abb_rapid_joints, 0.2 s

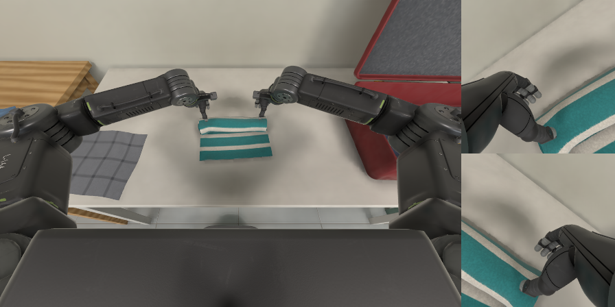R joints 75 42 -84 103 51 -64 69, 564 -107 834, -7 17 -98, 100 4 -6, 50, tips 13 8 104, 18 71 105, 3 71 105, -10 71 102, -24 73 92. L joints 73 39 -83 105 47 -70 77, 555 92 834, -5 -17 -98, -100 -4 6, 51, tips 12 -8 105, 18 -71 105, 3 -71 105, -11 -72 102, -23 -73 92. Torso joints 631. Base. Head 0 60. Camera 121 0 1284, 50 0 -87, 0 -100 0
T_ROB_R: MoveAbsJ [74.7,41.9,-84.3,103.2,51.4,-64.3,68.6], vmax, fine, tool0;
T_ROB_R: g_MoveTo 50.2;
T_ROB_R: Set_thumb [12.7,8.1,104.5];
T_ROB_R: Set_index [17.9,71.0,105.4];
T_ROB_R: Set_middle [3.1,70.8,104.9];
T_ROB_R: Set_ring [-10.4,71.1,101.8];
T_ROB_R: Set_little [-23.5,72.7,91.9];
T_ROB_L: MoveAbsJ [73.3,39.4,-83.0,105.3,47.3,-70.2,76.6], vmax, fine, tool0;
T_ROB_L: g_MoveTo 50.5;
T_ROB_L: Set_thumb [12.2,-7.6,104.6];
T_ROB_L: Set_index [17.5,-70.8,105.2];
T_ROB_L: Set_middle [3.0,-70.7,105.4];
T_ROB_L: Set_ring [-10.6,-71.6,101.8];
T_ROB_L: Set_little [-23.4,-73.1,91.6];
Set_torso [631.1];
Set_base [0.0,0.0,0.0];
Set_head [0.1,60.1];

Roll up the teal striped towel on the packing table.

T_ROB_R: MoveAbsJ [75.9,39.1,-83.7,96.6,59.4,-65.7,63.0], vmax, fine, tool0;
T_ROB_R: g_MoveTo 50.3;
T_ROB_R: Set_thumb [12.8,7.7,103.9];
T_ROB_R: Set_index [17.9,70.8,105.4];
T_ROB_R: Set_middle [4.0,71.2,104.6];
T_ROB_R: Set_ring [-10.2,70.9,101.6];
T_ROB_R: Set_little [-23.5,72.8,91.9];
T_ROB_L: MoveAbsJ [74.4,37.0,-82.0,98.9,55.1,-70.8,71.4], vmax, fine, tool0;
T_ROB_L: g_MoveTo 50.6;
T_ROB_L: Set_thumb [12.2,-7.7,104.6];
T_ROB_L: Set_index [18.0,-71.4,105.6];
T_ROB_L: Set_middle [3.3,-71.1,105.8];
T_ROB_L: Set_little [-23.9,-72.5,91.8];
Set_head [0.0,60.0];
